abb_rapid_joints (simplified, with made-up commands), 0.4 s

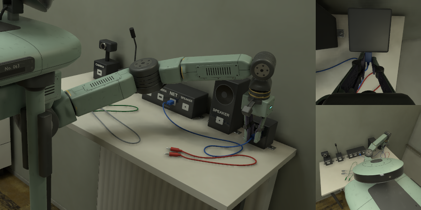R joints 28 109 87 50 86 102 109, 641 -532 50, 17 -2 -99, -13 -99 0, 16. Torso joints 614. Base. Camera -524 -811 592, 81 44 -38, 52 -85 11
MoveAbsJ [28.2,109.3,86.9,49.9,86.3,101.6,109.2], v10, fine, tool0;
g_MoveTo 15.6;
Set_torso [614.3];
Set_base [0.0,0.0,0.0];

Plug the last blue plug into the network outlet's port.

MoveAbsJ [28.9,109.2,87.6,47.4,87.4,101.0,111.1], v30, fine, tool0;
g_MoveTo 8.3;
Set_base [0.1,0.0,0.0];
